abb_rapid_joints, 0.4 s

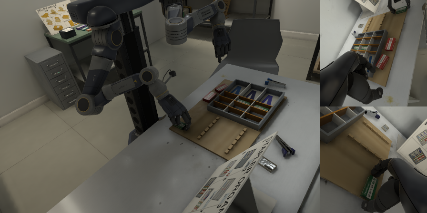R joints 78 40 -101 122 18 -79 41, 419 -199 778, 0 0 -100, 100 -2 -1, 67, tips 15 6 125, 24 87 125, 7 88 126, -10 40 66, -22 40 59. L joints -43 85 94 129 -54 -113 -125, 360 201 882, 0 0 -100, -70 71 0, 24, tips 15 -20 124, 15 -75 126, 6 -43 75, -10 -40 66, -21 -39 60. Torso joints 489. Base. Camera 894 -675 1397, -61 50 -61, 72 68 -16
T_ROB_R: MoveAbsJ [78.4,40.5,-101.3,122.0,17.7,-79.0,40.7], vmax, fine, tool0;
T_ROB_R: g_MoveTo 67.2;
T_ROB_R: Set_thumb [14.9,5.7,124.5];
T_ROB_R: Set_index [23.8,87.4,125.4];
T_ROB_R: Set_middle [6.7,88.2,125.6];
T_ROB_R: Set_ring [-9.6,40.0,65.8];
T_ROB_R: Set_little [-21.5,39.6,59.0];
T_ROB_L: MoveAbsJ [-42.9,85.2,93.5,128.6,-54.2,-113.5,-124.7], vmax, fine, tool0;
T_ROB_L: g_MoveTo 24.2;
T_ROB_L: Set_thumb [15.0,-19.9,124.0];
T_ROB_L: Set_index [15.4,-74.7,125.6];
T_ROB_L: Set_middle [6.1,-43.4,74.7];
T_ROB_L: Set_ring [-9.9,-40.1,66.4];
T_ROB_L: Set_little [-20.9,-39.3,59.6];
Set_torso [489.3];
Set_base [0.0,0.0,0.0];

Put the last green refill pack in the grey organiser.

T_ROB_R: MoveAbsJ [78.8,40.3,-102.0,121.7,17.3,-78.4,40.7], vmax, fine, tool0;
T_ROB_R: g_MoveTo 59.4;
T_ROB_R: Set_thumb [14.8,9.7,124.5];
T_ROB_R: Set_index [23.8,82.9,125.4];
T_ROB_R: Set_middle [6.7,83.7,125.6];
T_ROB_R: Set_ring [-9.6,40.0,65.9];
T_ROB_R: Set_little [-21.3,39.6,59.1];
T_ROB_L: g_MoveTo 23.7;
T_ROB_L: Set_thumb [15.2,-19.7,124.0];
T_ROB_L: Set_index [14.7,-74.5,124.9];
T_ROB_L: Set_middle [6.0,-42.8,74.3];
T_ROB_L: Set_ring [-10.0,-40.1,66.5];
T_ROB_L: Set_little [-21.2,-38.9,60.0];
Set_base [0.0,0.1,0.0];
